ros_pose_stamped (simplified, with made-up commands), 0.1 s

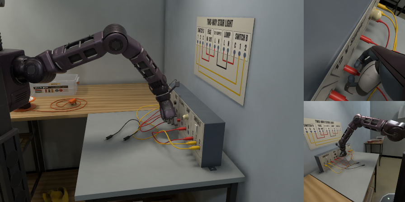R 253 -665 858, 48 -21 -85, -86 -31 -41, 11, tips 15 22 91, 14 56 92, 6 36 57, -8 34 50, -18 33 45. Base. Camera -782 -731 1309, 93 15 -32, 16 -99 0
pose: {position: {x: 0.2526, y: -0.6650, z: 0.8579}, orientation: {x: -0.764, y: 0.584, z: -0.266, w: 0.064}}
gripper: {position: 0.0115}
thumb: {thumb_x: 0.0149, thumb_y: 0.0220, thumb_z: 0.0906}
index: {index_x: 0.0145, index_y: 0.0559, index_z: 0.0916}
middle: {middle_x: 0.0058, middle_y: 0.0362, middle_z: 0.0573}
ring: {ring_x: -0.0081, ring_y: 0.0337, ring_z: 0.0496}
little: {little_x: -0.0180, little_y: 0.0332, little_z: 0.0450}
base: {forward: 0.0000, left: 0.0000, turn_left: 0.000}

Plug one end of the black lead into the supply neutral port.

pose: {position: {x: 0.2523, y: -0.6641, z: 0.8582}, orientation: {x: -0.764, y: 0.584, z: -0.266, w: 0.063}}
gripper: {position: 0.0099}
thumb: {thumb_x: 0.0142, thumb_y: 0.0236, thumb_z: 0.0904}
index: {index_x: 0.0142, index_y: 0.0557, index_z: 0.0921}
middle: {middle_x: 0.0048, middle_y: 0.0365, middle_z: 0.0614}
ring: {ring_x: -0.0081, ring_y: 0.0342, ring_z: 0.0509}
little: {little_x: -0.0184, little_y: 0.0337, little_z: 0.0471}
base: {forward: 0.0001, left: -0.0002, turn_left: 0.000}
